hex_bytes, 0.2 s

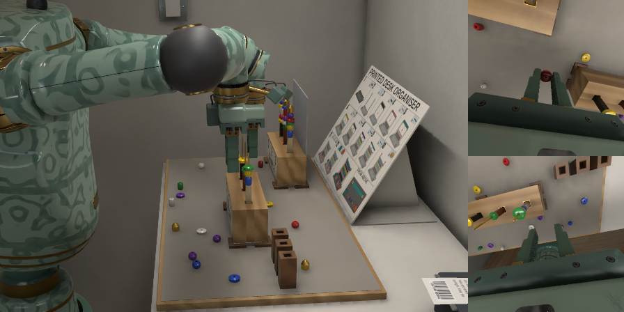R -8 414 1115, 1 100 0, 9 0 -100, 31. L 39 494 1407, 1 100 0, 8 0 -100, 19. Camera 1412, 0 34 94, 100 1 0

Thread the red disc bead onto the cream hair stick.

70E9D08A1800800800B8E7E38E85F5800800800FFF
